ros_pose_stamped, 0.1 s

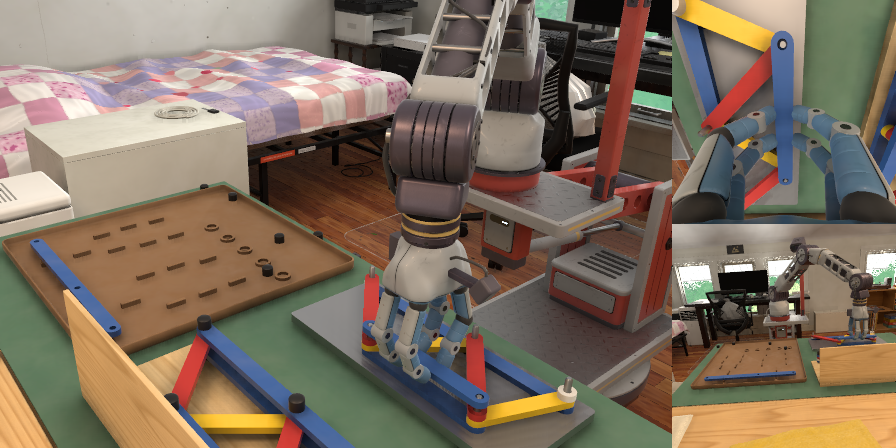R 914 375 58, 0 0 -100, 100 0 0, 14, tips 18 -15 146, 18 16 147, -18 16 146, -18 -15 146. Base. Camera 1381 802 508, -57 -71 -42, -78 62 1
pose: {position: {x: 0.9142, y: 0.3749, z: 0.0583}, orientation: {x: -0.705, y: -0.709, z: -0.001, w: 0.002}}
gripper: {position: 0.0144}
thumb: {thumb_x: 0.0185, thumb_y: -0.0148, thumb_z: 0.1464}
index: {index_x: 0.0184, index_y: 0.0156, index_z: 0.1467}
middle: {middle_x: -0.0184, middle_y: 0.0157, middle_z: 0.1461}
ring: {ring_x: -0.0184, ring_y: -0.0152, ring_z: 0.1460}
base: {forward: 0.0000, left: 0.0000, turn_left: 0.000}

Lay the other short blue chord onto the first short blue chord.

pose: {position: {x: 0.9143, y: 0.3749, z: 0.0523}, orientation: {x: -0.705, y: -0.709, z: -0.001, w: 0.002}}
gripper: {position: 0.0004}
thumb: {thumb_x: 0.0185, thumb_y: -0.0020, thumb_z: 0.1408}
index: {index_x: 0.0184, index_y: -0.0034, index_z: 0.1387}
middle: {middle_x: -0.0184, middle_y: 0.0002, middle_z: 0.1398}
ring: {ring_x: -0.0184, ring_y: -0.0009, ring_z: 0.1408}
